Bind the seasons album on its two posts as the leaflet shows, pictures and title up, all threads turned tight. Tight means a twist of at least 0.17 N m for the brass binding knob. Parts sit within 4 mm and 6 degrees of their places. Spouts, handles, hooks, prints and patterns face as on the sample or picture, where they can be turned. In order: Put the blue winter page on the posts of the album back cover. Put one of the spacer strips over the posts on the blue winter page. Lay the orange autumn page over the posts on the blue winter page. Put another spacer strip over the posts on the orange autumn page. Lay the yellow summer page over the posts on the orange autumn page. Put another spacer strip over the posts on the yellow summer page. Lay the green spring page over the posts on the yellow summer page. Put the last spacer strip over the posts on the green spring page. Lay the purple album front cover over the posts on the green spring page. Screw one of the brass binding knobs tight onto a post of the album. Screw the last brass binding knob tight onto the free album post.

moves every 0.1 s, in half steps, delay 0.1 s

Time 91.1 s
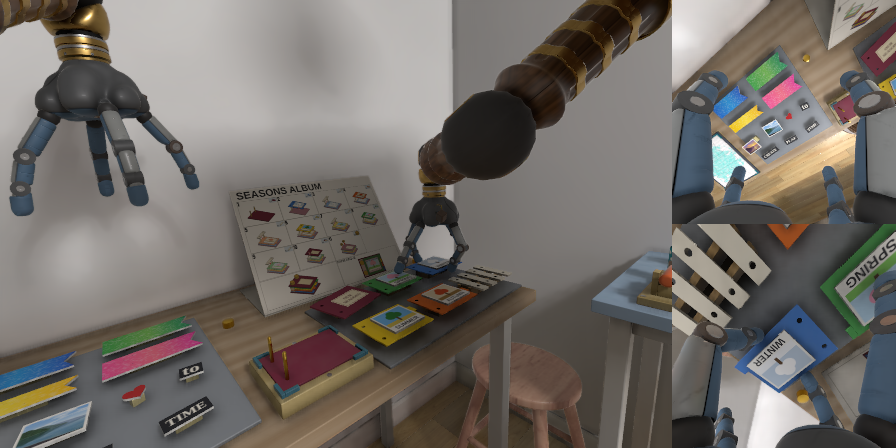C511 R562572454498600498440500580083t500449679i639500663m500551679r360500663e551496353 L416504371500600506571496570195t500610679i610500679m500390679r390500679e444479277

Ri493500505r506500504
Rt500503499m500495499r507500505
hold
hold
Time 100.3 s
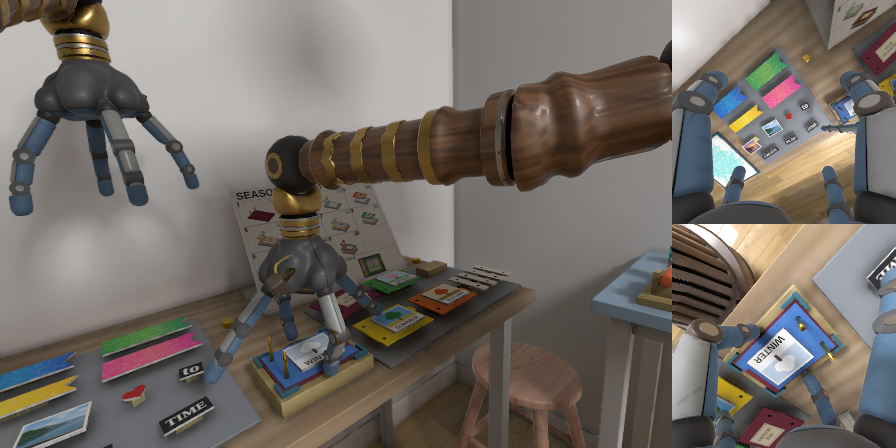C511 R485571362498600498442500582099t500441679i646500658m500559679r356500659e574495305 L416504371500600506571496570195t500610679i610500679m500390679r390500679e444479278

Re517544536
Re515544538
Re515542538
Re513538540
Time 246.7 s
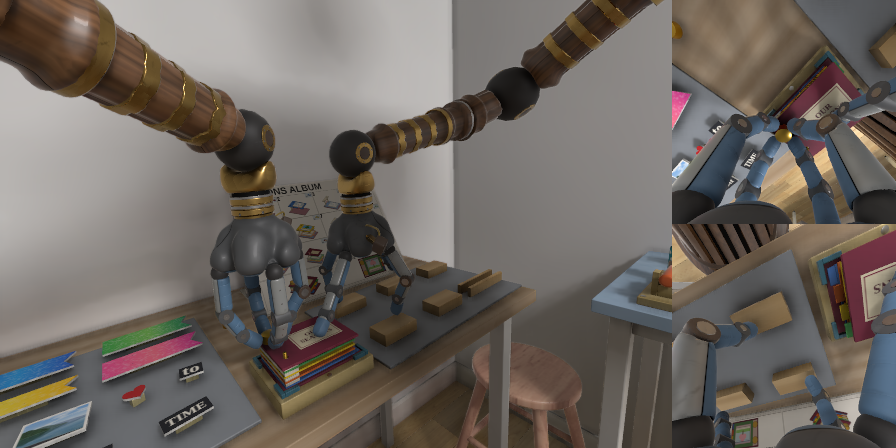C511 R510568394502600504415500553105t500437679i653500650m500562679r354500658e601471432 L471562359500600500585500553021t500520679i523500680m500480679r480500678e450455264

Lt500493496i485500493m500512493r510500494
Lt500490494i482500491m500515491r512500493
L502498498500528500500t500491495m501514492
L504498498500574500500m501514493e449436545
L504498498498606500500i483502491m502513493
L504498498498616498500i482507491r511497495
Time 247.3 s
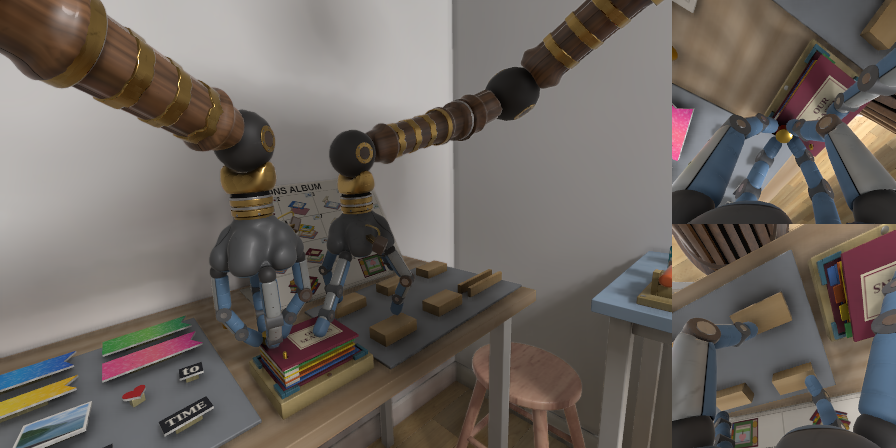C511 R510568393502600504415500553105t500437679i653500650m500562679r354500658e601471432 L470562359499600500598501519018t500519678i523494680m499481678r481502677e442444271

Ri502500496 L504498498498618498500i482513491m503512494e442408584
Ri502500496 L504498496500618498500i483520491m503511494r511495494
Ri502500496 L506498496500618498500m502509495r511495494e459412603
Ri502500496 L506498498500618500500i489504494m500511494r510498494
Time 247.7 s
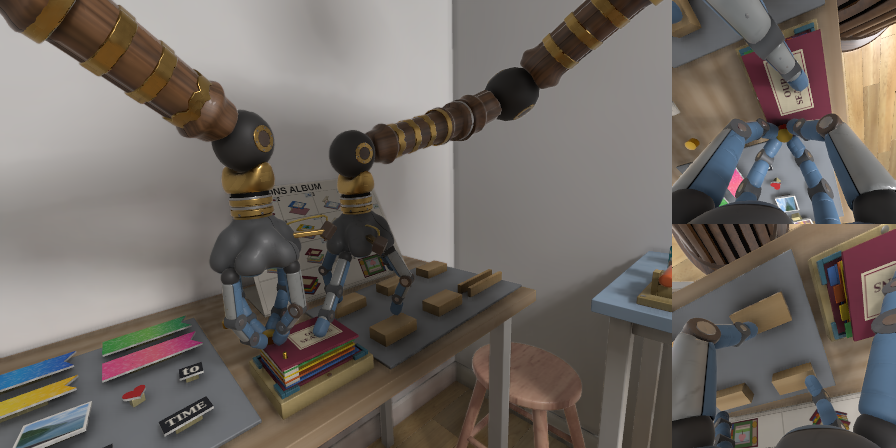C511 R510568394502600504415500552105t500437679i653500650m500562679r354500658e601471432 L470562359500600500577500436018t500520678i517494677m501482677r481499677e431424290

Ri502500496 L504498498498612500500m498511494r510500495e479438591
Ri502500496 L504498496498602500500i489502494r510502495e490464554
Ri502500496 L504498496500596500500e497486522
Ri502500496 L502498496500594500500e498496504
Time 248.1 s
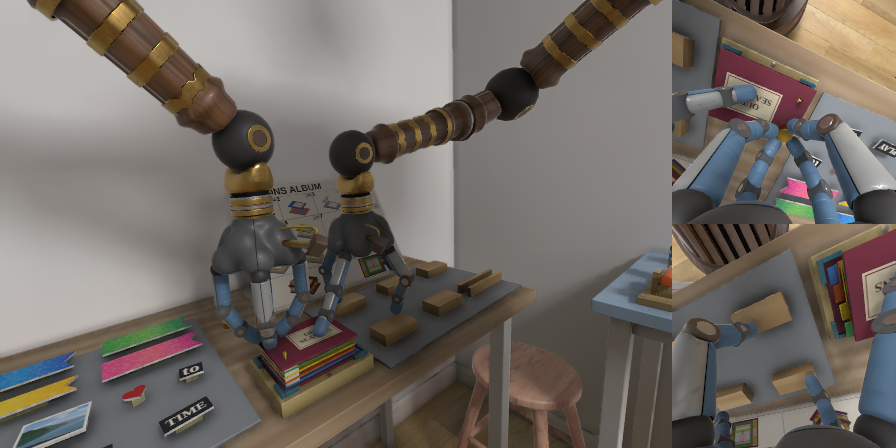C511 R510568394502600504415500553105t500437679i653500650m500562679r354500658e601471432 L471562359500600500505500400018t500519678i517492677m500482677r481500677e428415302

L502498498500592500500e500504498
Ri502500496 L502498498500592500500e500502500
Ri502500496 L502498498500594500500e500500504
Ri502500496 L502498498500592500500e500500504
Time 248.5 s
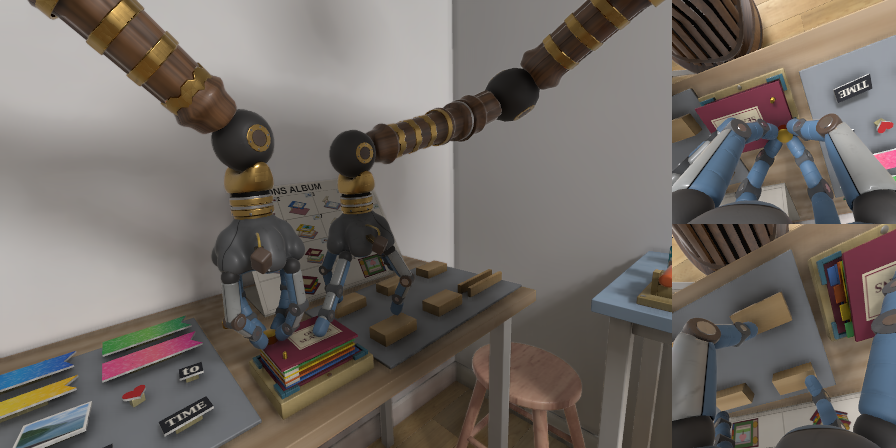C511 R510568394502600504415500553105t500437679i653500650m500562679r354500658e601472432 L471562359500600500431500428018t500519678i516492677m499482677r481501677e428416301

Ri502500496 L502498498500592500500i490504495m501510495e500500504
Ri502500496 L502498498500592500500e500502500
Ri502500496 L504498498500592500500e500502502
Ri502500496 L504498498500592500500e498498502
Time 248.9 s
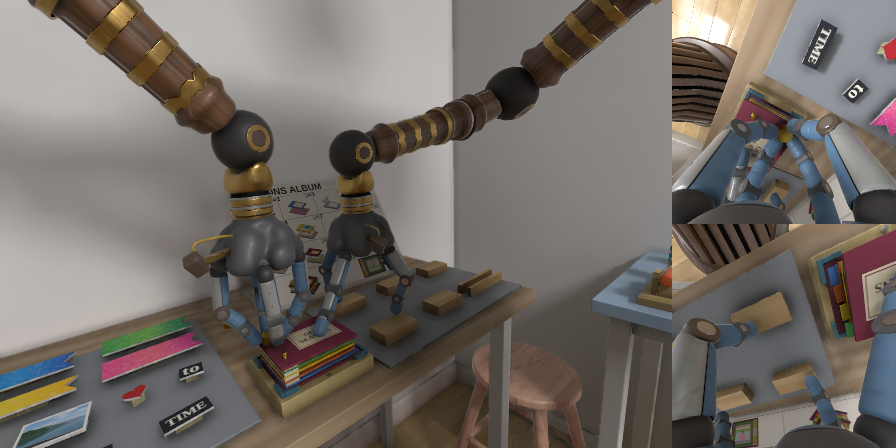C511 R510568394502600504415500553105t500437679i653500650m500562679r354500658e601471432 L471562359500600500402500482018t500520678i516492677m499482677r481501677e428416301

Ri502500496 L502498500502592500500t500490494i490503494r510501494e500498506
Ri502500496 L504498500502592500500t500490494i494503496m502508496r511501494e500500502
Ri502500496 L506498504502594498500i493508496m502512493r515499492e500502502
Ri503500496 L510500508502596498500t500488494e498500506
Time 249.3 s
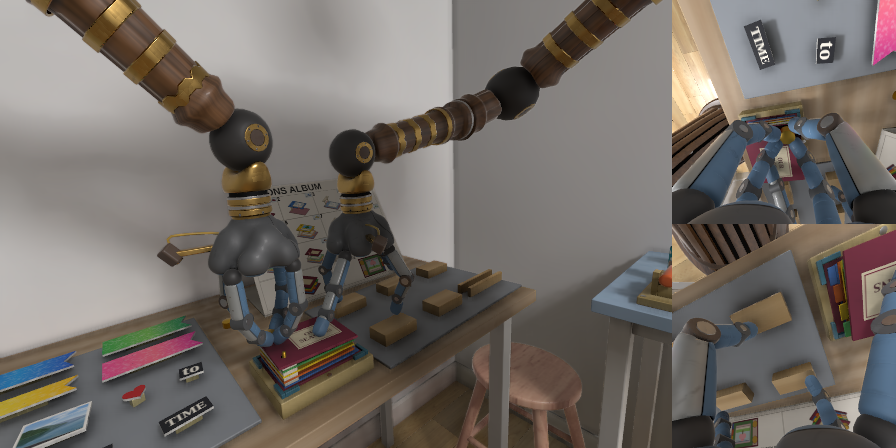C511 R510568393502600504415500553105t500437679i652500651m500562679r354500658e601472432 L470561357500600499413500549019t500521679i511494673m499482677r475502679e428415300

L506500506500596500500r515497493e498500508
Ri503500496 L508500504500594498500m498511494r513498494e500504504
L508500502502594498500i492505496e500502500
L508500502502594498500e500504498
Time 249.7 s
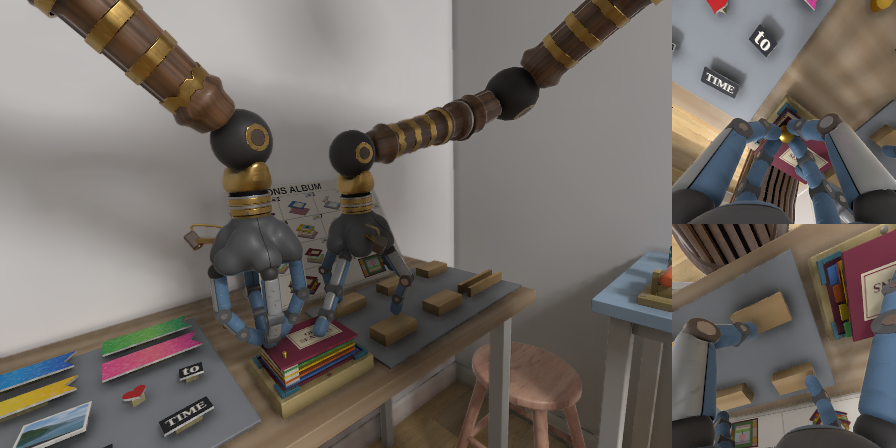C511 R510568394502600503415500553105t500437679i653500651m500562679r354500658e601471432 L470561359500600499468501595018t500520678i514495675m501483677r478502678e428415302

Ri502500496 L510500502502592498500e500504502
Ri502500496 L510500500502592498500e500502502
Ri503500496 L510500500500586498500e500504504
L510500498500552498500t501491496i491504496m497512494r512499494e500504500
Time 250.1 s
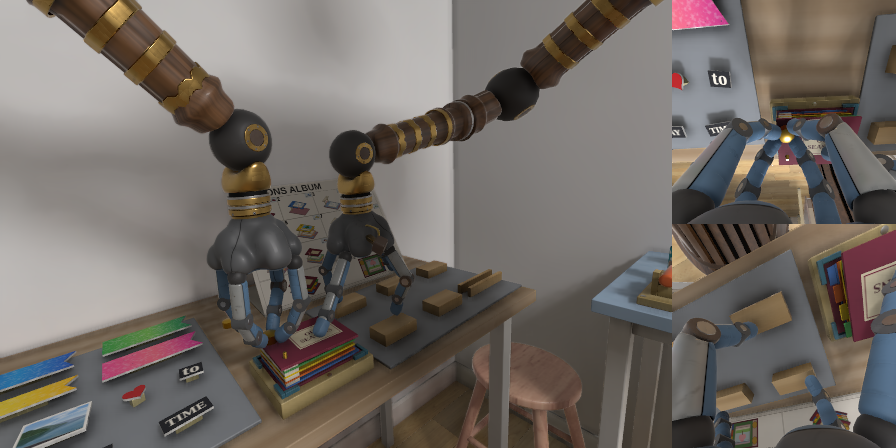C511 R510568394502600503415500553105t500437679i653500651m500562679r354500658e601471432 L470561359500600500538500592018t500520678i514495675m501483677r478502678e428415302

hold
L510500496500502498500
hold
Lt501494497i493503497m498509495r509499496
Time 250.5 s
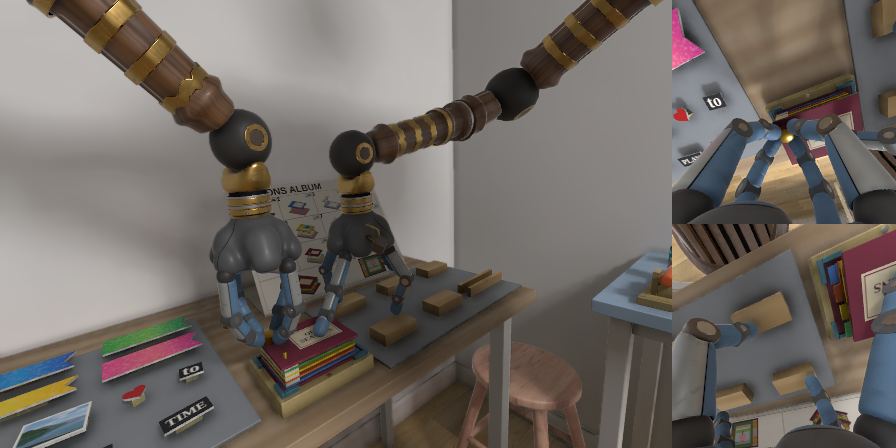C511 R510568394502600504415500553105t500437679i653500650m500562679r354500658e601471432 L470561359500600500552500585018t500519678i514494675m501482678r478502678e428415301

Lt500498499i497501499m499503499r503500499
L510498496t500501500i501500500m500499500r499500500
Lt500501500m500499500r499500500
Ri502501496 L508496498500490500500t500502500i501501500m500498500r498500500
Ri502501496 L506492498500450500500t500502500i501501500m500498500r497500500
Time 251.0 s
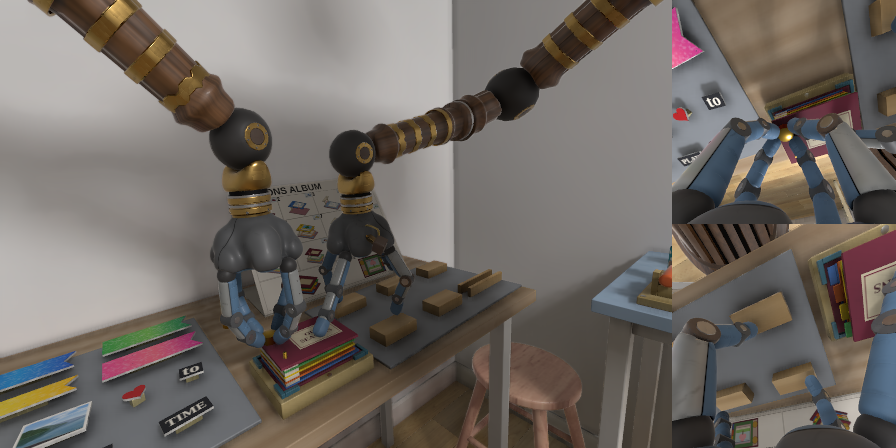C511 R510568394502600504415500553105t500437679i653500650m500562679r354500658e601471432 L470561359500600500551500586021t500521679i517494676m501480678r477502679e428415301

Ri502500496 L506490498500406500500t500503500i502501499m500497499r497500500e518554415
Ri502500496 L504492498500386500500r499500500e529576397
Ri502500496 L502496498500384500500t500502500i503502501m499497500e537584407
Ri503500496 L502498498500384502500i505503503m499497501r500499500
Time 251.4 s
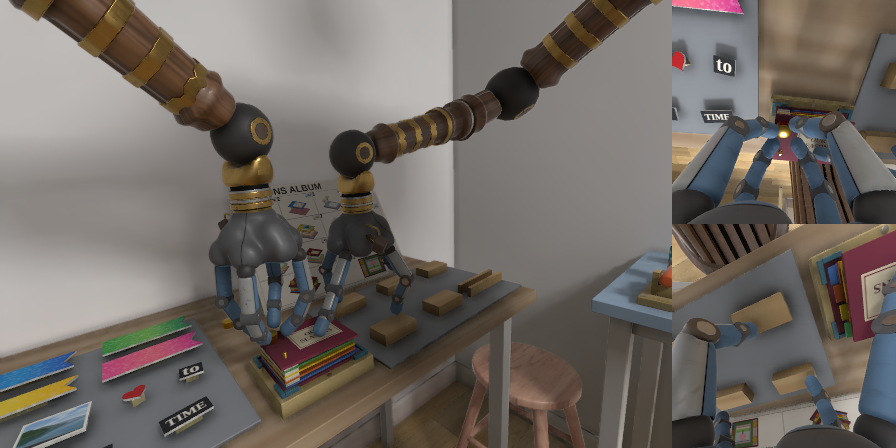C511 R510568393502600504415500553105t500437679i653500651m500562679r354500658e601471432 L471559359501600500483500599027t500524679i519495675m501478677r475502679e435430280

L502500500500384502500t500501500i505504503m499497501e552590423
L502500500500384502500t500501500i504503502r499498500e560596430
Ri503500495 L502500500498388502500i503502501
Ri503500495 L502498500498396500500e541558469
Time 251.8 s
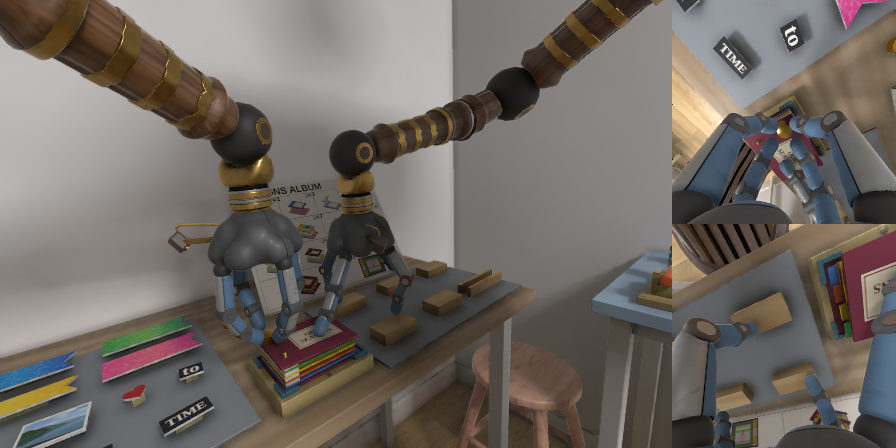C511 R510568394502600504415500553105t500437679i653500651m500562679r354500658e601472432 L471559359501600500412501548031t500526679i524499678m500475678r474500679e447450265

Ri503499495 L502498500500404500500i502501501e516520490
Ri503499495 L502500498500408502500e502504502
Ri503500495 L502500498500408502500e498500504
Ri502500496 L502498500500408500500e496498504
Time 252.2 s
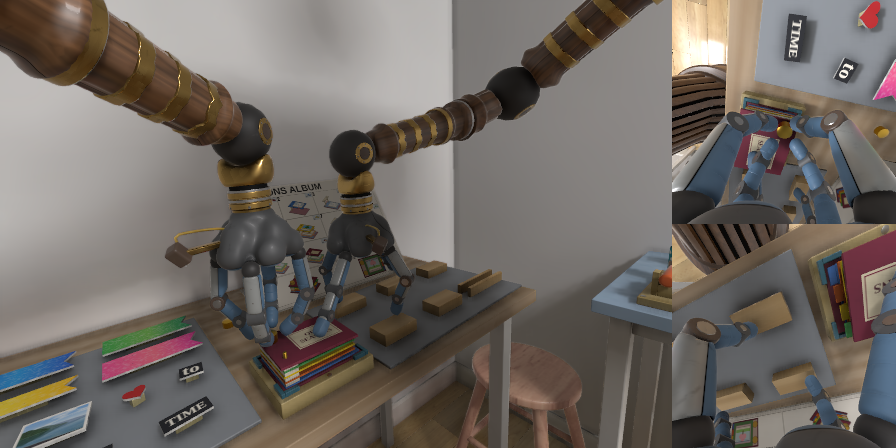C511 R510568394502600504415500553105t500437679i653500650m500562679r354500658e601471432 L471559359500600500403500475032t500526679i526500679m500475678r474500679e450453263

Ri502500496 L502498500500408500500e498500504
Ri502500496 L502498498500408500500e498498504
Ri503500496 L502498498500408500500e498498504
L502498498498408500500e498502504
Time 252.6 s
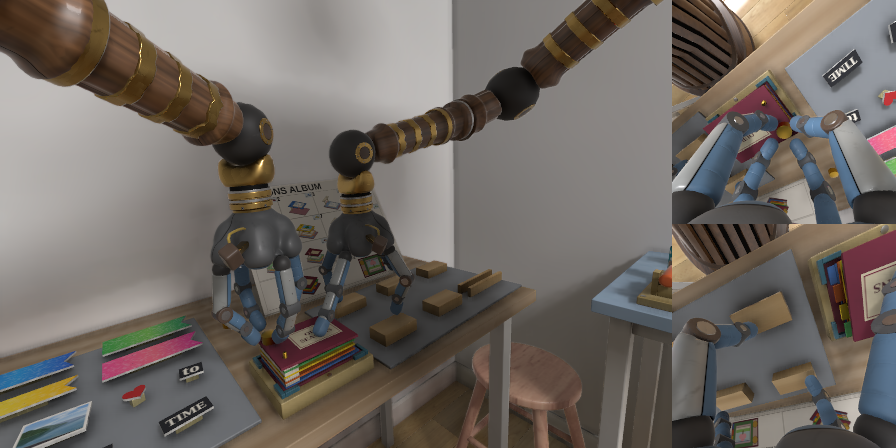C511 R510568394502600504415500553105t500437679i653500651m500562679r354500658e601471432 L470559359500600500444500417032t500526679i526500679m500475678r474500679e450453263

L502498500498408500500e496500504
L504498500500408500500e496498504
L504498500500408500500e498498502
L502498498500408500500e500500502
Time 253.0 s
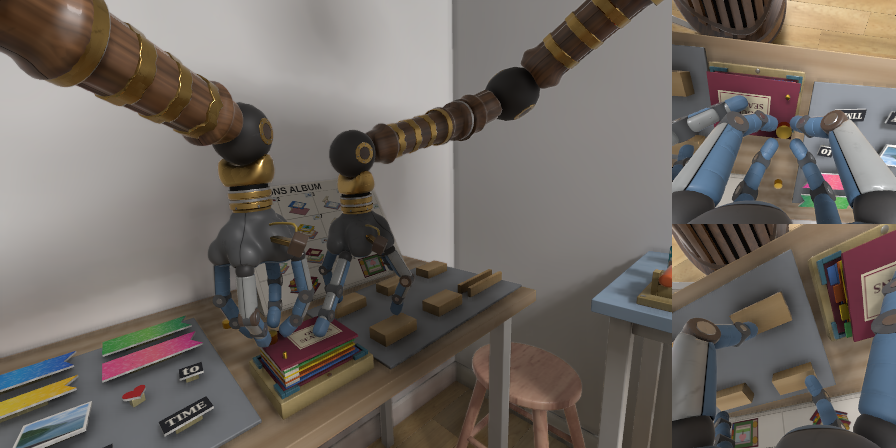C511 R510568394502600504415500553105t500437679i653500651m500562679r354500658e601471432 L471559359501600500512500401032t500526679i526500679m500475678r474500679e450453263

L502498498500408500500e500500502
L502500498500408500500e498500502
L502498500500408500500e498500504
L502498500500408500500e498498504
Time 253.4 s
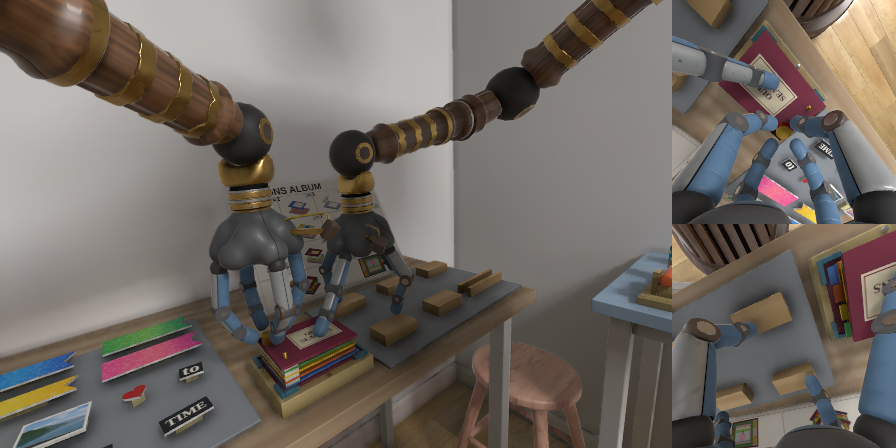C511 R510568394502600504415500553105t500437679i653500651m500562679r354500658e601471432 L471559359501600500574499433032t500526679i526500679m500475678r474500679e450453263

Ri503500495 L502500498500408502500e498498502
Ri503500495 L502502498500408502500e500502502
Ri503500495 L504504498500408500500e500504502
Ri503500496 L504506498500408500500e500504502
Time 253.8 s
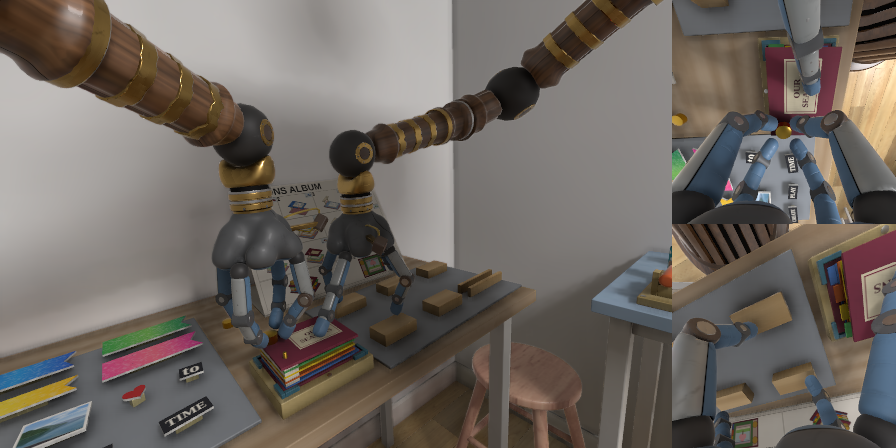C511 R510568394502600504415500553105t500437679i653500650m500562679r354500658e601471432 L470560359500600500600500498032t500526679i526500679m500475678r474500679e450454263

L502508500500408500500e500504504
L502506500500430500500t500495500i495500500m500504500r505500500e500504504
L504502498500468500500
Ri502500496 Lt500495500i495500500m500504500r505500500
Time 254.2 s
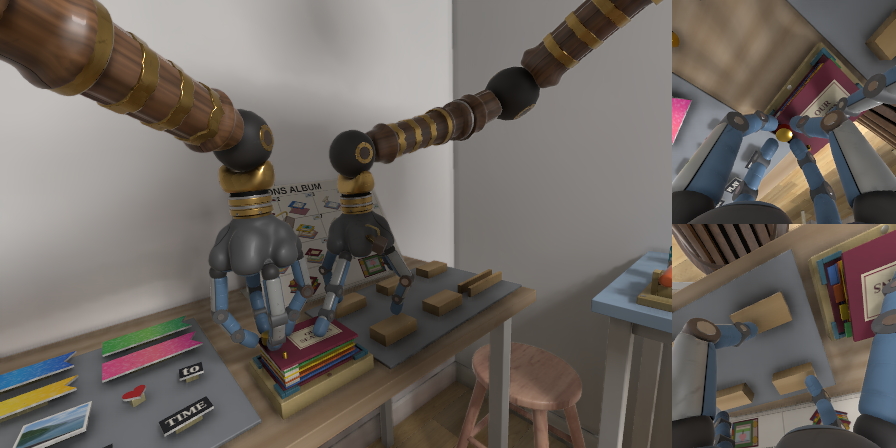C511 R510568394502600504415500553105t500437679i653500650m500562679r354500658e601471432 L471562359501600500584500554028t500523679i524500679m500476679r476500679e450455264

Ri502500496 Lt500496500i500500499m500504500r505500500
Ri502500496 Lt500498499i495500498m500502499r503500499
Ri502500496 Lt500495497i489500495m500508496r507500496
Ri502500496 Lt500492495i484500492m500511493r511500493
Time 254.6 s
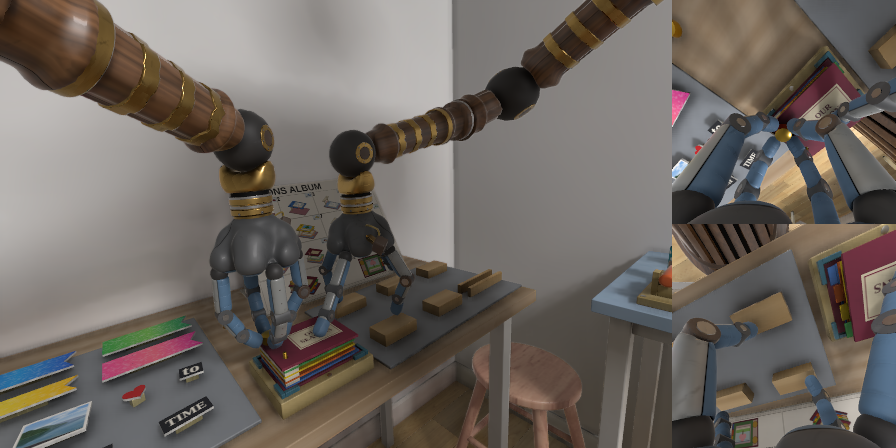C511 R510568394502600504415500553105t500437679i653500650m500562679r354500658e601471432 L471562359501600500584500554020t500520678i523500680m500480678r480500678e450455263

Ri502500496 Lt500494497i487500494m500508496r508500496
Ri502500496 L504498498500526500500e478476517
Ri502500496 L504498498500574500500t500495497r507500496
Ri502500496 L502498498500606500500t500494496i485502492m501508495r508500495e436414566
Ri502501496 L504498498500616500500t500494496i483507491m502509495r510499494
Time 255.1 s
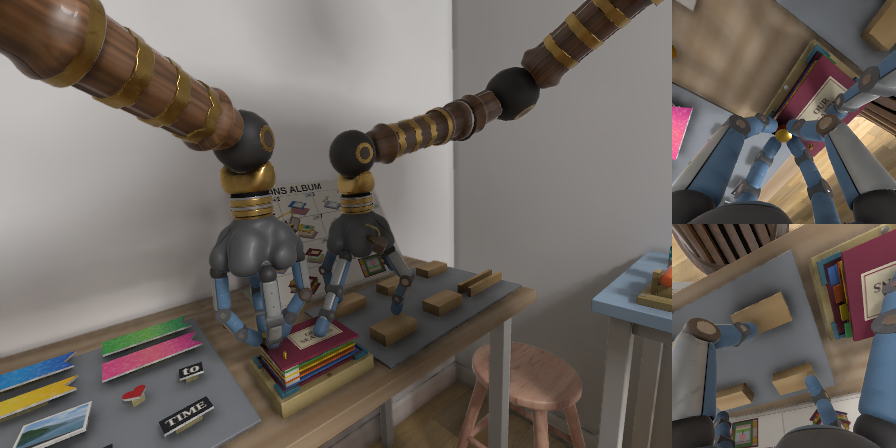C511 R510568393502600504415500553105t500437679i653500650m500562679r354500658e601471432 L470562359500600500598500520019t500519678i523494680m499481677r481501678e442444271

Ri502501496 L504498498500618498500t500492496i482513491m502509495r511497494e442406588
Ri502501496 L506498498498618498500i483519491
Ri502501496 L506498498498618500500m501507497r510495495e457412605
Ri502501496 L506498498500618500500i490505495m500509496r510499495
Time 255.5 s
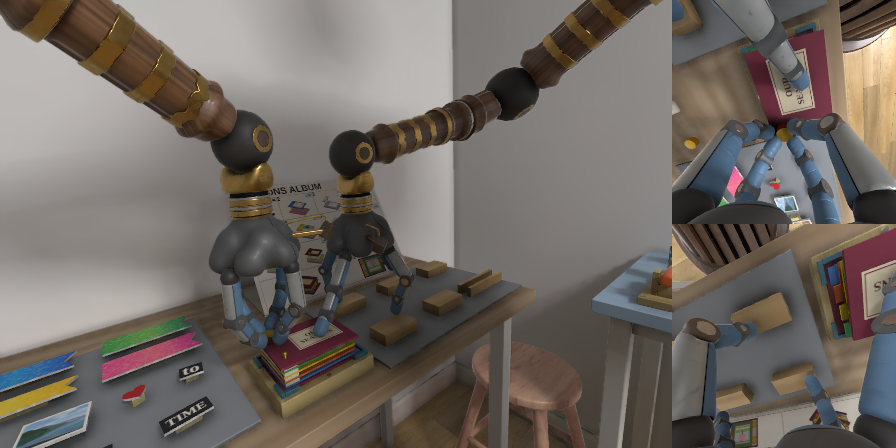C511 R510568394502600504415500552105t500437679i653500650m500562679r354500658e601471432 L470562359500600500577500437018t500520678i517494677m501482676r482499677e431424290

Ri502501496 L506498496500614498500e478432589
Ri502500496 L504498496498604498500i490502494m499508495r510501494e489464548
Ri502500496 L504498498500596500500e499494518
Ri502500496 L504498496500592500500e500502504
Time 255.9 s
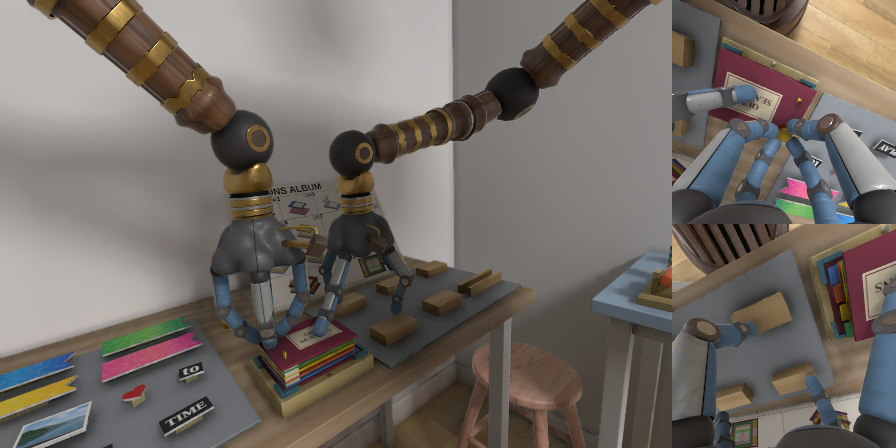C511 R510568394502600503415500553105t500437679i653501650m500562679r354500658e601471432 L470562359500600500505500400018t500519678i517492677m501482677r481499677e428416301

Ri502500496 L504498496500592500500e500502502
Ri502499496 L502498498500594500500m500509496r511501495e500500506
Ri502499496 L502498500500594500500e500502502
Ri502499496 L502498498500594500500e500502500
